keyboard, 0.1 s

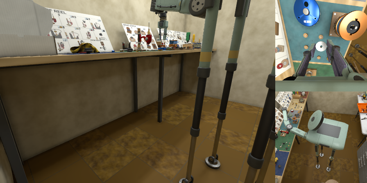R 243 -93 1428, 0 100 0, 78 0 -62, 34. Base. Camera 802, -1 30 95, 100 2 0

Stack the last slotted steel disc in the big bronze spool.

> d22 r5 s3 q3 x3
